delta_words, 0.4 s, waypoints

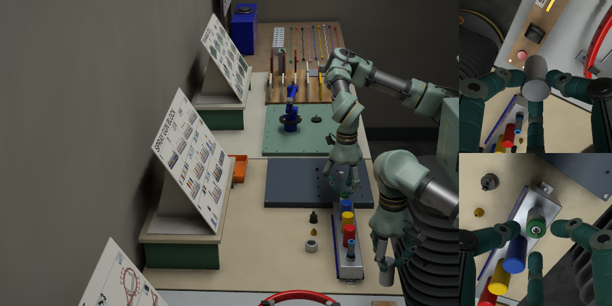R 297 933 1572, 0 100 0, 100 0 -9, 38, tips 0 -27 146, 24 13 147, -23 13 146. L 316 865 1116, 0 100 0, -58 0 -82, 26, tips 0 22 146, 18 -10 146, -18 -10 146. Base. Camera 1037, -2 46 89, 100 5 0

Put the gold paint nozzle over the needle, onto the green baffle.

R left 48 up 7 near 31 close 1t500500500i500500500m500500500 L right 0 close 15t501485493i479511488m521512488 B500500500
